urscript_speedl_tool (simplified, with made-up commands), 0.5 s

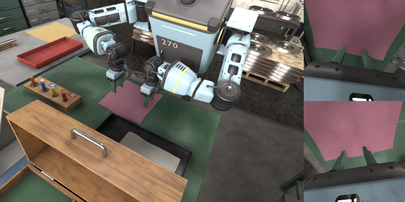R -120 598 731, 0 100 1, -48 0 -88, 51. L 48 599 643, -1 100 1, 48 0 88, 50. Base. Camera 634, 7 68 73, 99 -11 0

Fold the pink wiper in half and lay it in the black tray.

right: speedl(in_tool([-0.002, 0.004, 0.017, 0.00, 0.00, 0.00]), a=5)
right: rq_move(137)
left: speedl(in_tool([-0.001, -0.006, 0.017, 0.00, 0.00, 0.00]), a=5)
left: rq_move(138)
set_base([0.000, 0.000, 0.000])
